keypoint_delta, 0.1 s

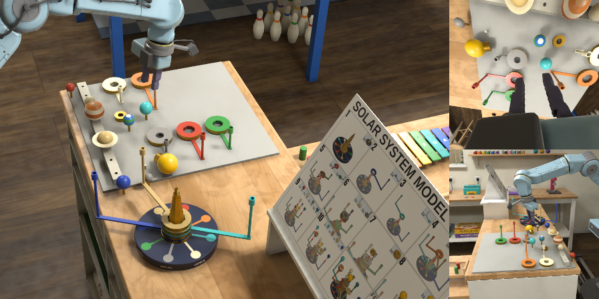R -127 1073 1468, -14 98 -13, -67 0 75, 28. Base. Camera 1236, 3 66 75, 100 -4 0

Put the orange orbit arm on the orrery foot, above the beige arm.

R491504542519504518520504519
